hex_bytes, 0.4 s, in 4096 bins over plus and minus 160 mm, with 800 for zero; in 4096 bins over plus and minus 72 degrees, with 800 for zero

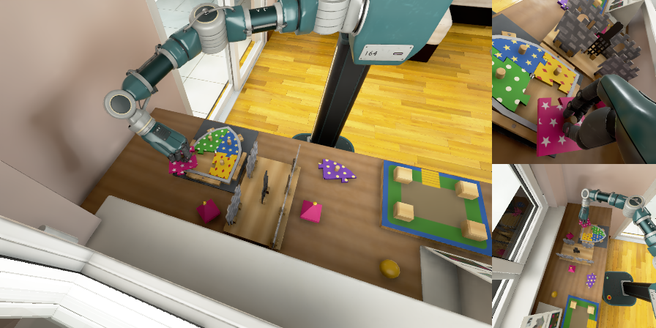R -232 579 409, -1 100 0, 94 1 -34, 5, tips 15 35 124, 24 54 125, 6 57 125, -10 43 56, -22 42 51. Base. Camera 669, -4 84 54, 100 5 0

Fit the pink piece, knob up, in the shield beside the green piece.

8EF8FB82A7FD7FB467FFF800800800800800800800800800800800800800800800800800800
